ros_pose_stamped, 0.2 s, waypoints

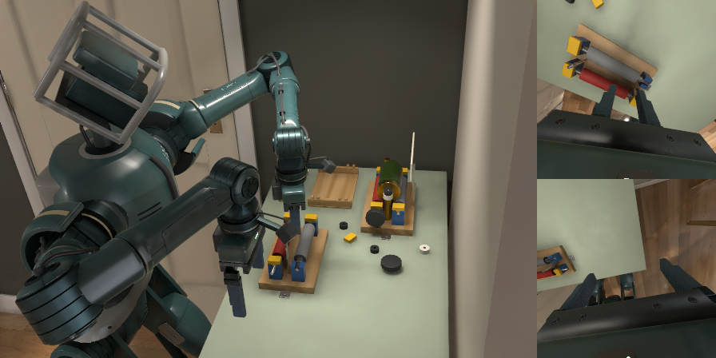R 363 -201 270, 0 -1 -100, 0 -100 1, 110. L 364 144 143, -1 0 -100, 27 -96 0, 36. Base. Camera 635 -919 957, -25 81 -53, 97 23 -9
right_pose: {position: {x: 0.3629, y: -0.2005, z: 0.2701}, orientation: {x: 1.000, y: 0.000, z: 0.000, w: 0.004}}
right_gripper: {position: 0.1100}
left_pose: {position: {x: 0.3642, y: 0.1443, z: 0.1429}, orientation: {x: 0.991, y: 0.135, z: -0.006, w: 0.001}}
left_gripper: {position: 0.0357}
base: {forward: 0.0000, left: 0.0000, turn_left: 0.000}

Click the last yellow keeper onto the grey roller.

right_pose: {position: {x: 0.3630, y: -0.2008, z: 0.2695}, orientation: {x: 1.000, y: 0.000, z: 0.000, w: 0.004}}
left_pose: {position: {x: 0.3938, y: 0.1800, z: 0.1219}, orientation: {x: 0.973, y: 0.229, z: -0.004, w: -0.004}}
base: {forward: -0.0001, left: 0.0001, turn_left: 0.000}
